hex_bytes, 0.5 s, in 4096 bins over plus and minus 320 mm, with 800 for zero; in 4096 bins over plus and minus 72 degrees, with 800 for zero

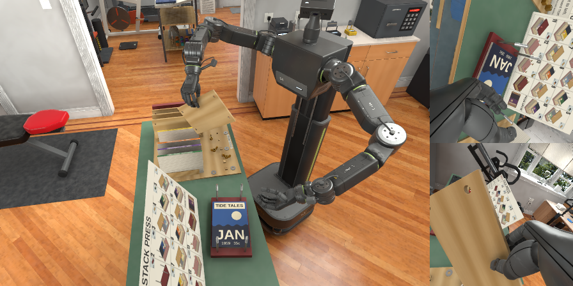R -81 587 869, 19 98 -9, -41 -1 -91, 0, tips 14 33 104, 19 47 106, 3 45 104, -10 44 102, -23 44 91. L 148 750 547, -92 -23 32, 32 -91 25, 29, tips 13 -19 104, 17 -60 105, 3 -60 105, -11 -61 102, -23 -62 92. Base. Camera 922, -1 68 74, 100 2 0

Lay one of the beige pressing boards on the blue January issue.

9B289B84984EAABA28FFF800800800800800800800800800800800800800800800787A4799B6905D3AE6C9A8027DB7FD80081C8048008177FF80080D80080080B800800800800
